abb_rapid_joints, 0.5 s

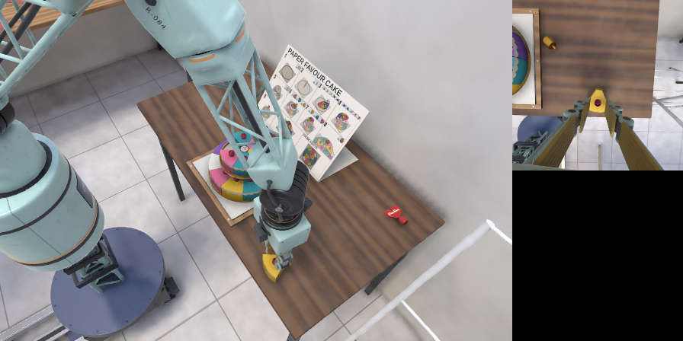R joints 48 47 112 1 21 -42, 511 -532 102, 0 0 -100, -11 -99 0, 38. Torso joints 201. Base. Camera 265 -797 971, 33 49 -80, 83 -56 0
MoveAbsJ [48.0,46.8,111.8,0.6,21.3,-42.0], vmax, fine, tool0;
g_MoveTo 37.9;
Set_torso [201.5];
Set_base [0.0,0.0,0.0];

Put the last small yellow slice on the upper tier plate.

MoveAbsJ [47.9,49.2,111.8,0.5,19.0,-41.9], vmax, fine, tool0;
Set_base [-0.1,0.0,0.0];
